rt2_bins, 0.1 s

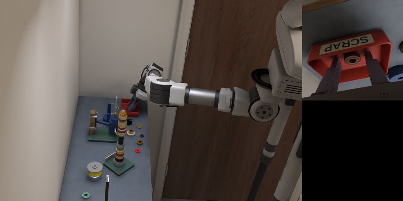R 753 -338 21, 41 8 -91, -17 99 1, 42. Camera 544 1287 1189, 6 -82 -56, -98 -14 10

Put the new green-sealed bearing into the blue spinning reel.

0 128 128 132 128 128 128 158
